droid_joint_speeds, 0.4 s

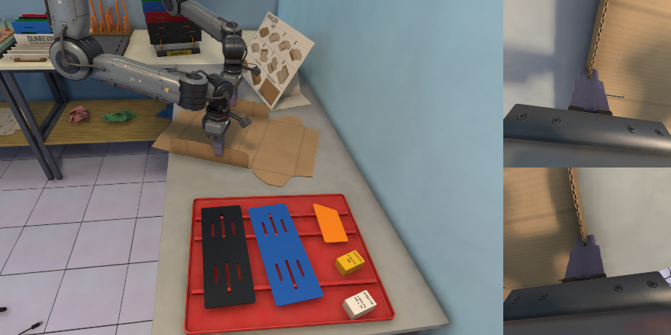R joints -11 8 -7 94 -43 -79 -127, 330 -200 53, 0 0 -100, -5 -100 0, 2. L joints -7 12 -27 94 -44 -79 -111, 297 109 53, 0 0 -100, -5 -100 0, 2. Torso joints 619. Base. Camera 555 -939 657, -12 74 -66, 98 20 5

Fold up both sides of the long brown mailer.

[0.19, -0.03, 0.10, -0.19, -0.08, -0.01, -0.15, 0.55, 0.11, -0.09, -0.05, -0.12, 0.09, -0.04, 0.05, 0.55, -0.001, 0.000, 0.000, 0.000]
